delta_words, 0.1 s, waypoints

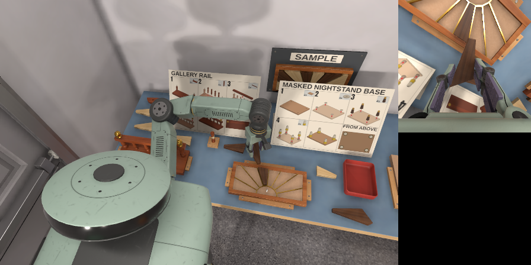R 129 940 574, 0 100 1, -94 0 -33, 40. Base. Camera 1047, -9 81 58, 99 12 0

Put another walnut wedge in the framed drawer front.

R right 48 down 6 near 46 tipaway 1 cw 27 close 9 B499499500
